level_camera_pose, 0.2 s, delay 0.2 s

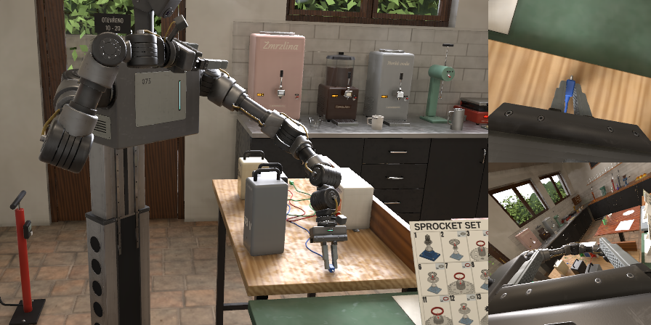R -90 94 1338, 68 7 73, 69 28 -67, 110. L 302 734 1447, 8 86 -50, -99 0 -16, 15. Base. Camera 757, 1 27 96, 100 -4 0
R477524585568507573569528433110 L575683612508586450401500484015 B500500500

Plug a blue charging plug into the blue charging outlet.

R477523585 L577670626519587454406501465000
